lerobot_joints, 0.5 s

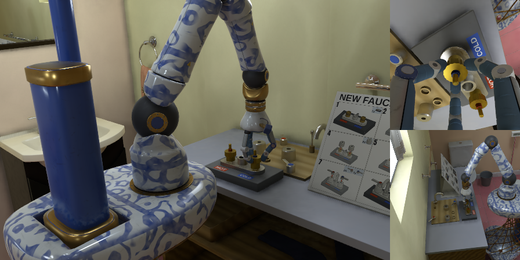R joints 33 24 33 128 -22 34 -105, 409 -21 80, -1 2 -100, -51 86 2, 31, tips 0 -22 146, 21 12 145, -21 13 146. Torso joints 587. Base. Camera -497 -747 539, 64 70 -30, 72 -69 -7
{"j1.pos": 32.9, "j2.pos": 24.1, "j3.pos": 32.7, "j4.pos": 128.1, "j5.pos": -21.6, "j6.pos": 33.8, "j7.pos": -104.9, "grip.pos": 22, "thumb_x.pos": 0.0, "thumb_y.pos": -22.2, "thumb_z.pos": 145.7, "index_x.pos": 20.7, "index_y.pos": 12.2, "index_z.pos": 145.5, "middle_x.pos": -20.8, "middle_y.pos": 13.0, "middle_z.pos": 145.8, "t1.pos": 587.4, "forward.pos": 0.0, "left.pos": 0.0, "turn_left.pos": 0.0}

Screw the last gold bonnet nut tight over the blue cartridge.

{"j1.pos": 19.1, "j2.pos": 21.0, "j3.pos": 16.9, "j4.pos": 129.3, "j5.pos": -9.8, "j6.pos": 30.3, "j7.pos": -51.5, "grip.pos": 11, "thumb_x.pos": 0.0, "thumb_y.pos": -2.6, "thumb_z.pos": 136.7, "index_x.pos": -4.4, "index_y.pos": 0.1, "index_z.pos": 131.5, "middle_x.pos": 5.9, "middle_y.pos": -2.3, "middle_z.pos": 130.0, "t1.pos": 587.4, "forward.pos": -0.1, "left.pos": 0.1, "turn_left.pos": 0.0}
